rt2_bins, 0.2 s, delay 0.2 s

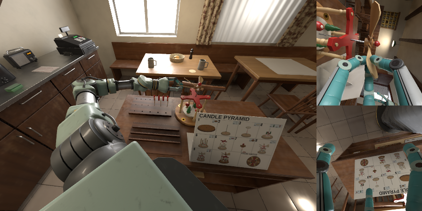R 402 -204 391, 0 0 -100, 0 100 0, 142, tips 0 -82 147, 71 41 147, -71 41 147. L 558 379 286, 80 -57 -18, 46 41 78, 0, tips 0 10 146, 6 -5 146, -6 -5 145. Base. Head 48 44. Camera 80 62 668, 48 53 -70, 74 -67 0

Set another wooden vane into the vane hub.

0 128 128 128 128 128 128 0 128 128 128 128 128 128 128 128 128 128 128 128 128 128 128 255 128 128 128 128 128 128 128 128 128 128 128 128 128 128
